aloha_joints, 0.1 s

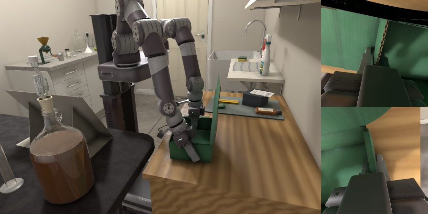R joints 37 33 79 52 108 19 -152, 429 -382 23, 48 3 -88, 15 -99 5, 15. L joints -48 78 -2 78 0 27 58, 369 -159 15, -1 1 -100, 16 -99 -1, 20. Torso joints 783. Base. Camera 578 -1034 519, -37 84 -40, 92 38 -5
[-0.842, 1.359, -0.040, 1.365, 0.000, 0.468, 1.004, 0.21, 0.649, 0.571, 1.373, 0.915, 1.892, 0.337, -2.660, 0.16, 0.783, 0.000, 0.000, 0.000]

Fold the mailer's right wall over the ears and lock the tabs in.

[-0.839, 1.375, -0.040, 1.351, 0.009, 0.465, 0.993, 0.28, 0.656, 0.587, 1.416, 0.856, 1.925, 0.363, -2.706, 0.10, 0.782, 0.000, 0.000, 0.000]
